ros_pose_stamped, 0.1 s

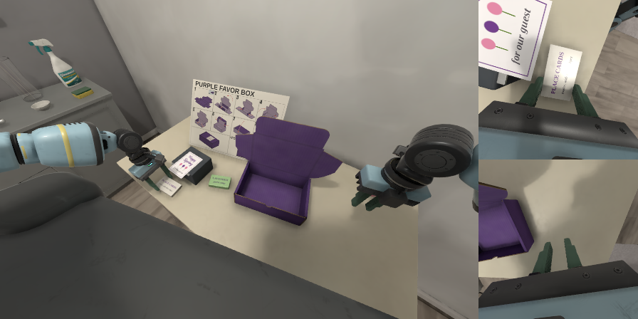R 453 -222 168, -1 1 -100, -1 -100 -1, 25. L 385 436 21, -4 -27 -96, -98 18 -1, 57. Base. Head 20 50. Camera 165 26 573, 60 22 -77, 34 -94 0
right_pose: {position: {x: 0.4529, y: -0.2223, z: 0.1679}, orientation: {x: -1.000, y: 0.003, z: 0.003, w: 0.005}}
right_gripper: {position: 0.0246}
left_pose: {position: {x: 0.3847, y: 0.4359, z: 0.0209}, orientation: {x: 0.633, y: -0.762, z: 0.089, w: 0.103}}
left_gripper: {position: 0.0575}
base: {forward: 0.0000, left: 0.0000, turn_left: 0.000}
head: {pan: 0.351, tilt: 0.871}

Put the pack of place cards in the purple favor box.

right_pose: {position: {x: 0.4529, y: -0.2223, z: 0.1678}, orientation: {x: -1.000, y: 0.003, z: 0.003, w: 0.005}}
left_pose: {position: {x: 0.3838, y: 0.4356, z: 0.0229}, orientation: {x: 0.633, y: -0.762, z: 0.089, w: 0.103}}
left_gripper: {position: 0.0535}
base: {forward: 0.0002, left: 0.0001, turn_left: 0.000}
